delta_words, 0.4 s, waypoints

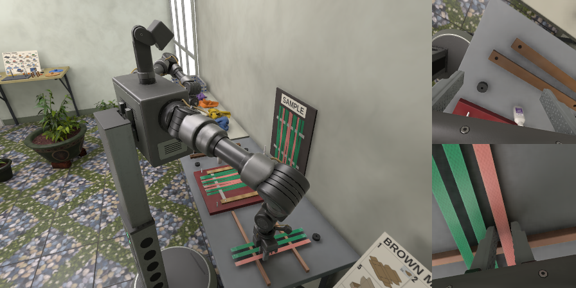R 165 883 628, 0 100 0, 31 0 -95, 21. L -162 732 1383, 0 100 0, 82 0 57, 110. Base. Camera 908, -1 51 86, 100 3 0

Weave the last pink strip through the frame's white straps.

R right 0 close 5 L left 1 tipaway 0 B500500500
